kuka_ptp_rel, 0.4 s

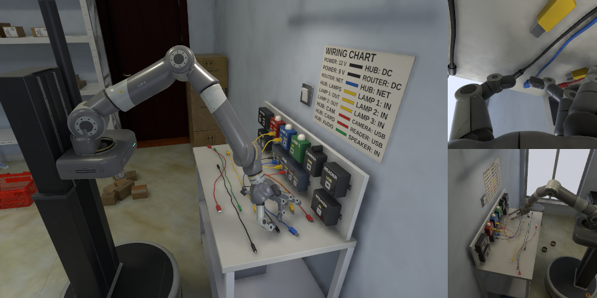R joints -14 57 -32 97 47 11 -96, 727 -188 22, 38 -32 -87, 69 72 4, 23, tips 0 -24 158, 30 125 157, 0 22 160, -30 125 157. Torso joints 779. Camera 507 -860 671, 4 89 -45, 100 -4 -1

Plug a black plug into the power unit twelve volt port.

PTP_REL {A1 1.63, A2 1.68, A3 2.09, A4 -1.02, A5 0.53, A6 -1.89, A7 0.18}
SET_index({index_x 0.0, index_y 2.2, index_z -2.2})
